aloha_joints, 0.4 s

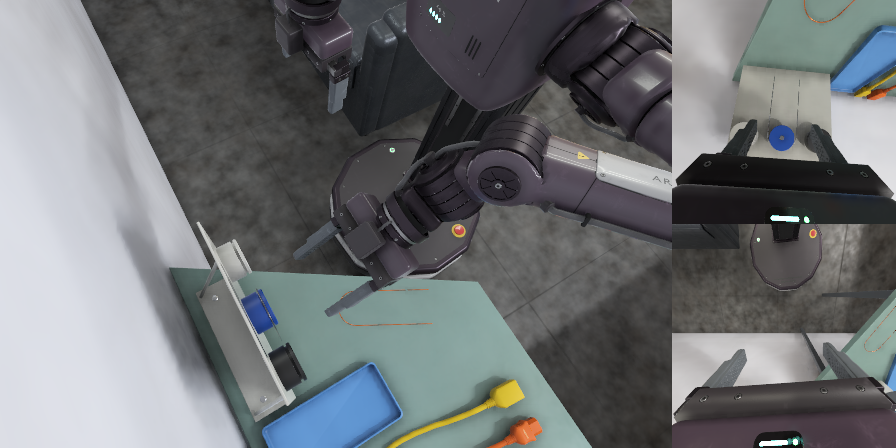R joints 156 18 -122 117 -53 52 -172, 372 -48 1077, 0 0 -100, 0 100 0, 110. L joints -42 117 49 136 -51 -32 148, 527 203 1030, 82 -7 -57, 9 100 -1, 76. Torso joints 660. Base. Camera 611 303 1577, -25 -26 -93, -82 57 6
[-0.730, 2.049, 0.863, 2.367, -0.891, -0.559, 2.590, 0.69, 2.729, 0.320, -2.132, 2.043, -0.931, 0.907, -3.004, 1.00, 0.660, 0.000, 0.000, 0.000]

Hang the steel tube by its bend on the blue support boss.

done
